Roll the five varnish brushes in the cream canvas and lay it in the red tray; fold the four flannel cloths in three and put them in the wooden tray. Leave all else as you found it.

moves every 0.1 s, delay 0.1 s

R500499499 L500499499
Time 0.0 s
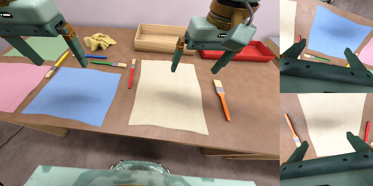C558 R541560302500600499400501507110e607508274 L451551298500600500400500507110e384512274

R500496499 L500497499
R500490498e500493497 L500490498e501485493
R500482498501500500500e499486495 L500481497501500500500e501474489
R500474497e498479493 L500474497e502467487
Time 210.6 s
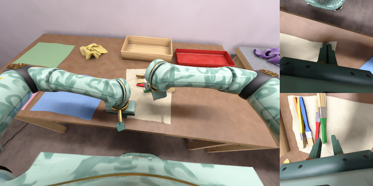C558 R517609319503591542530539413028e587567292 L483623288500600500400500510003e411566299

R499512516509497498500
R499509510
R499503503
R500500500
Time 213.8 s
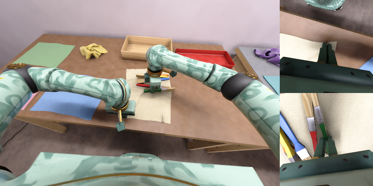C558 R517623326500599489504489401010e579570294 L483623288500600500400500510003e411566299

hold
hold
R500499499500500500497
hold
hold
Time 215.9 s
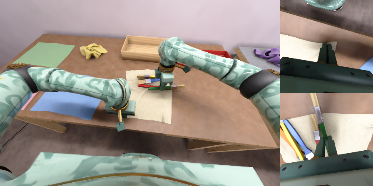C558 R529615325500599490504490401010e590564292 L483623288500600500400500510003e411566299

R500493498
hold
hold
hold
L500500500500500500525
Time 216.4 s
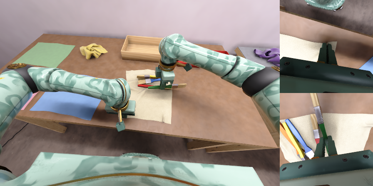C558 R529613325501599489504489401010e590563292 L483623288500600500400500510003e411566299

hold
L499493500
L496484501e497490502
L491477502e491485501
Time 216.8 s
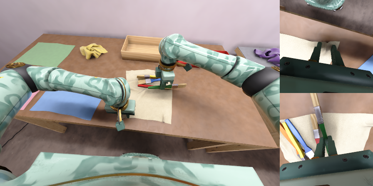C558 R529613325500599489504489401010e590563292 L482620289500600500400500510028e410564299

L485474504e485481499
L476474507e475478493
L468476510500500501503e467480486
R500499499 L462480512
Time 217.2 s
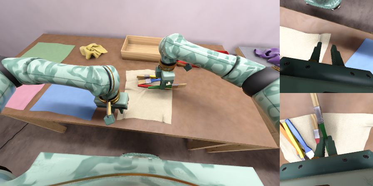C558 R529613325500599489504489401010e590563292 L473610292500600500400500510031e400556296

L460484512
L463489511
L467493510
L473496508
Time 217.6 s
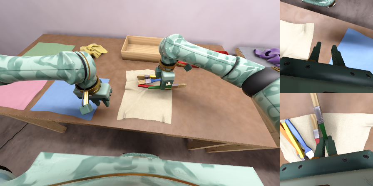C558 R529614325500599489504489401010e590563292 L458605297501600500400501510031e386551286

L479497506
L488498503
hold
hold
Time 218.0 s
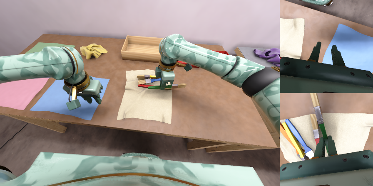C558 R529613325500599489504489401010e590563292 L452604298500600500400500510031e381550282

hold
hold
R496498500507501500500
R491497500515502499500e504507497
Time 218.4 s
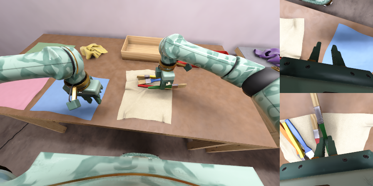C558 R528613325501600493504493400010e591563292 L452604298500600500400500510031e381550282

R487497498518503499500
R484499496518503500500
R481500495518503500500
R479501494518503500500
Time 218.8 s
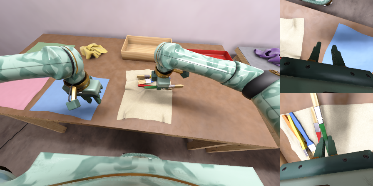C558 R522613324502598519499519402010e590566292 L452604298500600500400500510031e381550282

R478502494518502500500
R477503493518502500500
R477504493518503500500
R476505492517503500500
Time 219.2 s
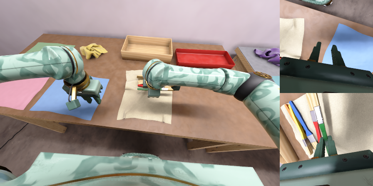C558 R514614322503592540496540409010e586568292 L452604298500600500400500510031e381550282

R476507491515502500500
R478510492513501500500
R483514493508501500500
R489516494503501500512
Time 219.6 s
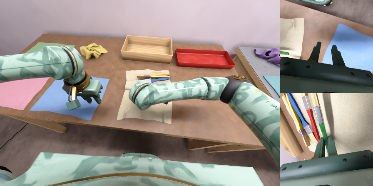C558 R504619318505581559494559419010e574574293 L452604298500600500400500510031e381550282

R494509497500500500500
R498501499499499500522
R500496498496500500500
R500498493492500501510
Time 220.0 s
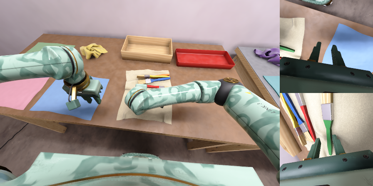C558 R503620317505582557494557418034e572575293 L452604298500600500400500510031e381550282

R499497491489500501500
R500496491487500501500
R502488496490500501500
R505482501492500501500
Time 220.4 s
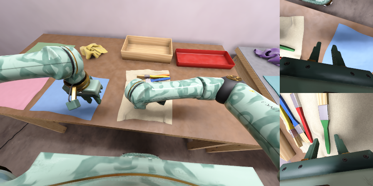C558 R503618314503590544493544410044e573572294 L452604298500600500400500510031e381550282

R510481509490500501500
R515484516485501501495
R518490521482501501500e513493499 L500500500
R520495523481501501495
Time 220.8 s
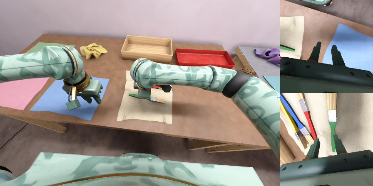C558 R508612320502597525492526404039e578567295 L452604298500600500400500510031e381550282

R521501524482501502500
R521504524484501502496
R518508521488500501500
R513509517493500500500
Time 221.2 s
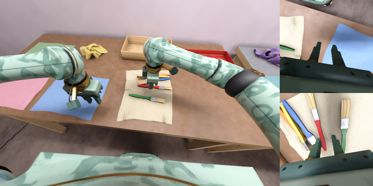C558 R516613330500600502491502400030e580567295 L452604298500600500400500510031e381550282

R507506509
R502502503
hold
hold
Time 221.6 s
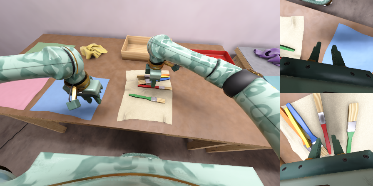C558 R518615333500600500490500400030e579567295 L452604298500600500400500510031e381550282

R501505500
R502511500500501500500
R503514499
R503514499500501500497
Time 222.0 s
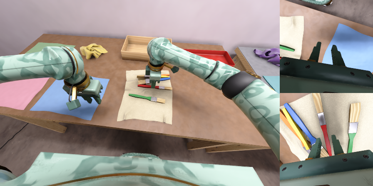C558 R518618333500600500490500401030e579569294 L452604298500600500400500510031e381550282

R503514500500502500497
R502512500
R501507500
hold
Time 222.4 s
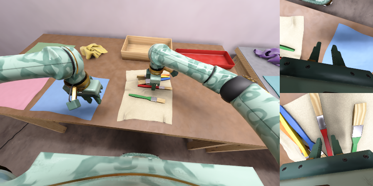C558 R519624333500600500488500401027e579573293 L452604298500600500400500510031e381550282

R500500499
R500500499500500500496
hold
R500499500500500500496
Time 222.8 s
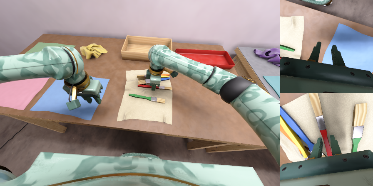C558 R519624333500600500488500401023e579573292 L452604298500600500400500510031e381550282

hold
R500499500500500500496
hold
R500499499501500500496
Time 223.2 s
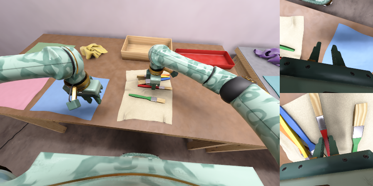C558 R519624333500600500488500401015e579573293 L452604298500600500400500510031e381550282

hold
R500500499500500500497
R500500500
R500500500500500500497
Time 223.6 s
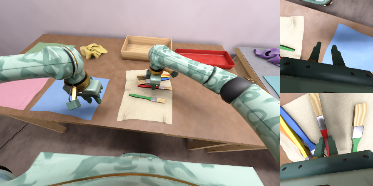C558 R519624333500600500488500401012e580573292 L452604298500600500400500510031e381550282

R500499500500500500497
R500499499500500500497
R500499499500500500497
R500500500500500500497
R500500500500500500497
R500498499500500500497
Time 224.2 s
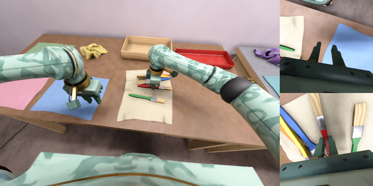C558 R519624333500600500488500401012e579573293 L452604298500600500400500510031e381550282

R498493497500500500497
R494487495500499500497
R488486490500499500497
R483489485500498500505
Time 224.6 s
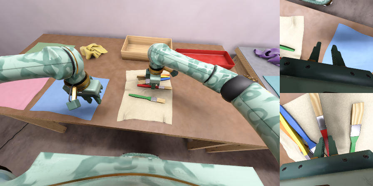C558 R518621332500600500488500401012e579571293 L452604298500600500400500510031e381550282

R480496482500498500500
R480502482500498500500e489506500
R483508486
R489511491500499500500
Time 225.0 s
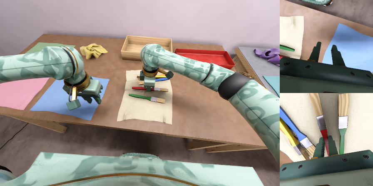C558 R510620325500600500491500400012e575572294 L452604298500600500400500510031e381550282

R495510495
R499507497500499501510
R500503499500500500508
R500501500500500500500
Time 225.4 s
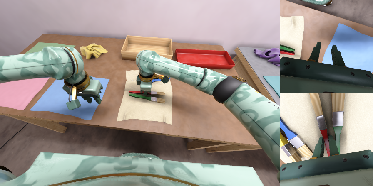C558 R508624323500600500492500400022e574574293 L452604298500600500400500510031e381550282

hold
hold
hold
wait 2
R500493498
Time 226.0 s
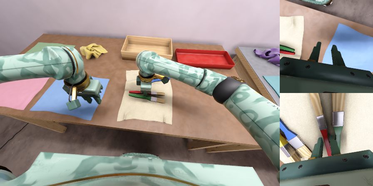C558 R507624323500600500492500400020e574574293 L452604298500600500400500510031e381550282

R500487496500501500500
R500485492500502500500
R499489487500502500503
R499497485500503500500
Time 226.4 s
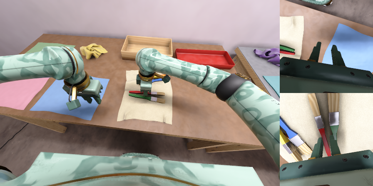C558 R507619320500600500490500400023e575571294 L452604298500600500400500510031e381550282

R499506485500503500500
R499513489
R500514494500500500496
R500509498500498500500
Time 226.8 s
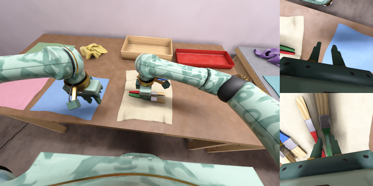C558 R507623316500600500488500401020e576573293 L452604298500600500400500510031e381550282

R500503499500495500496
hold
R500499499500498500496
hold
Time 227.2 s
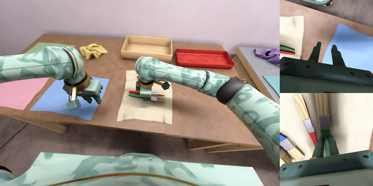C558 R507624315500600500492500400013e576574293 L452604298500600500400500510031e381550282

R500499500500500500497
hold
R500499500500500500497
R500500499500500500497
R500500499500500500497
R500500499500500500497
R500499500500500500497
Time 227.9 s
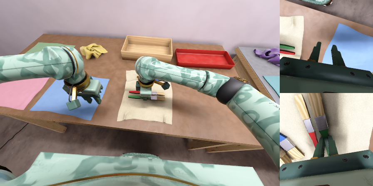C558 R507624315500600500492500400012e576574293 L452604298500600500400500510031e381550282

R500499500500500500508
hold
hold
hold
R501496500
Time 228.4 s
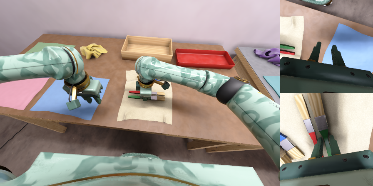C558 R507624315500600500492500400020e576574293 L452604298500600500400500510031e381550282

R502489502
R504482506
R507479512500497500500
R512479520500495500500e504490503
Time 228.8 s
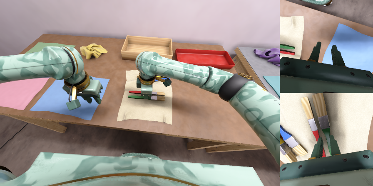C558 R509617318500600500494500400020e577569295 L452604298500600500400500510031e381550282

R516482527500493500500
R520487533500492500503
R521492535500492500500
R521496534500492500500
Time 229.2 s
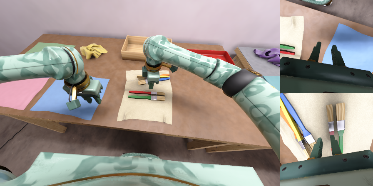C558 R516612331500600500505500400023e579567295 L452604298500600500400500510031e381550282

R519500531500493499500
R516503526500494499500
R511506519501495500500
R507507512501497500500
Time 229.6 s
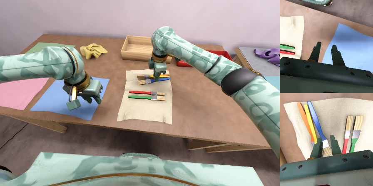C558 R523613342500600499514499401023e577567295 L452604298500600500400500510031e381550282

R504504505
hold
R500499500
hold
hold
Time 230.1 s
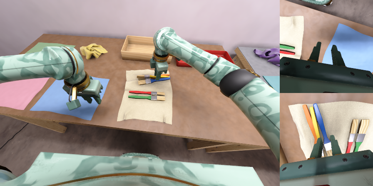C558 R524614344500600500515500401023e577567295 L452604298500600500400500510031e381550282

R500504499500499500500
R500509499
R500512500500499500500
R500511500500499500500
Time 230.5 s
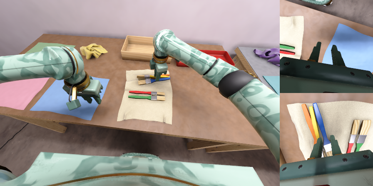C558 R524616344500600500516500401023e577569295 L452604298500600500400500510031e381550282

R500511500500498500500
R500511500
R500515499500498500500
R500519500499498500496
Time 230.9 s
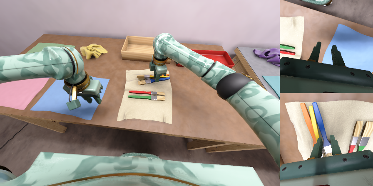C558 R523619345499600502518502402023e576571295 L452604299500600500400500510031e381551283

R500519501498499499500
R500519501497500499496
R500501501499500500500
R500501499499500500504
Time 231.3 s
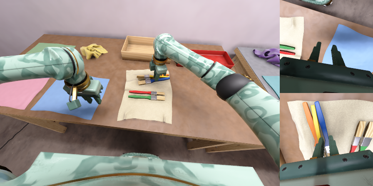C558 R523619346498600503519503402015e577571295 L452604299500600500400500510031e381551282

R500502501
hold
hold
hold
